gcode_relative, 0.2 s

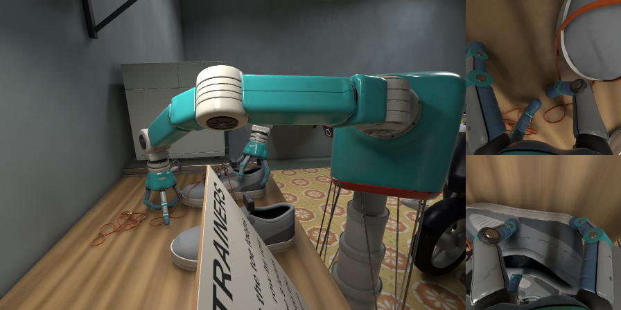R 369 173 54, 9 39 -92, -99 15 -3, 91, tips 0 -57 123, 59 0 123, 0 48 123, -54 0 123. L 563 376 7, 0 1 -100, -68 -74 -1, 14, tips 0 14 111, 95 0 109, 0 -14 111, -95 0 109. Base. Camera 100 817 364, 43 -85 -30, -89 -45 -3

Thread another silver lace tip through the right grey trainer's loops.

T1 G91 G1 X0.0 Y0.0 Z0.0 A0.0 B0.0 C0.0 S76.6
T1 M100 (thumb) 0.0 1.0 0.0
T2 G91 G1 X-3.9 Y4.2 Z-2.7 A0.0 B0.0 C0.0 S15.1
T2 M100 (index) -0.2 0.0 1.1
